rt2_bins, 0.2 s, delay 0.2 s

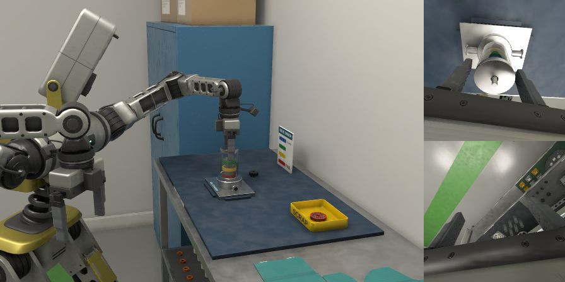R 339 -319 1036, 0 0 -100, 0 100 0, 110. L 426 335 997, 0 0 -100, 46 -89 0, 74. Base. Camera 874 -999 1440, -34 90 -28, 93 36 0

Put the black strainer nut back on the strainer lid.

0 128 128 128 128 128 128 0 130 133 158 128 128 136 83 128 128 128
